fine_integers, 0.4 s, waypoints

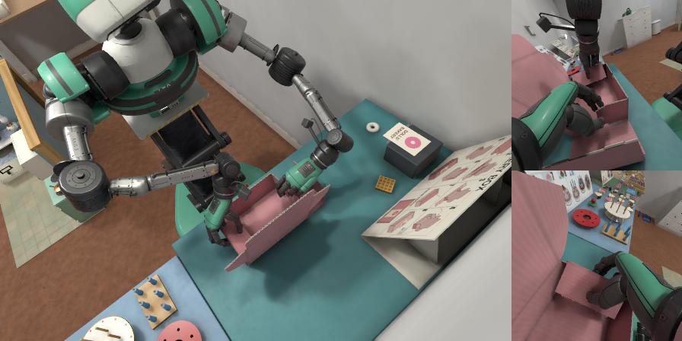R 514 -100 804, 31 6 -95, 1 -100 -6, 33, tips 15 22 125, 23 70 125, 6 70 125, -10 39 65, -21 39 58. L 500 115 802, -28 -31 -91, -7 95 -30, 18, tips 14 -30 124, 26 -62 125, 7 -63 126, -10 -43 58, -22 -40 52. Camera 921 -145 1633, -53 23 -82, 60 78 -17
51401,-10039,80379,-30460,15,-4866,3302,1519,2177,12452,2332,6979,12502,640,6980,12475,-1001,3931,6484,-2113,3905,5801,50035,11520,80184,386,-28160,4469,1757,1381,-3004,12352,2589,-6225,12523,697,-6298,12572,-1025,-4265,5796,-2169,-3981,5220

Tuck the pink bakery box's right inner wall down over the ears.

51411,-10107,80176,-30464,41,-4868,1802,1508,2880,12313,2288,6684,12441,636,6763,12415,-994,3973,6074,-2096,3905,5451,50543,11597,80069,482,-27847,4744,2266,1476,-2727,12450,2389,-6593,12534,688,-6629,12581,-1025,-4059,6472,-2069,-3863,5895
